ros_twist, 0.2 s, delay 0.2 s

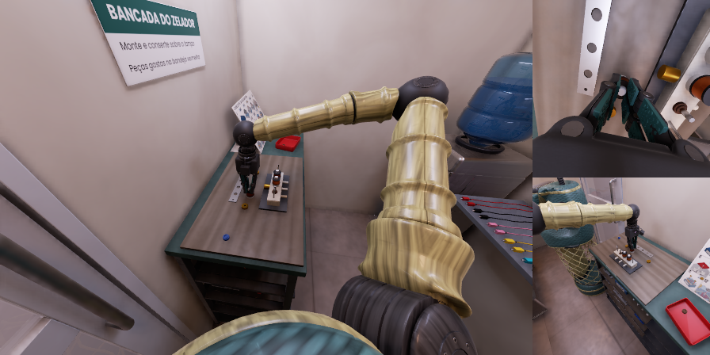R 617 -302 66, 0 0 -100, -69 -73 -1, 14. Head -34 38. Camera 122 -49 545, 65 -44 -62, -56 -83 0

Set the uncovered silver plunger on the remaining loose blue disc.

twist: {linear: {x: 0.001, y: -0.003, z: 0.043}, angular: {x: 0.00, y: 0.00, z: 0.04}}
gripper: {position: 0.028}
head: {pan: 0.00, tilt: 0.00}
